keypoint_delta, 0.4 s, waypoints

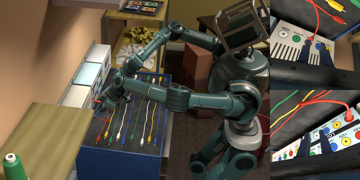R -94 981 1427, -57 80 18, -49 -16 -86, 22. L -148 969 1196, -58 82 0, 6 5 -100, 23. Base. Camera 1082, 1 57 82, 100 -3 0

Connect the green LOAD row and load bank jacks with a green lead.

R542510579555498550528505574 L538502498532499442496501432
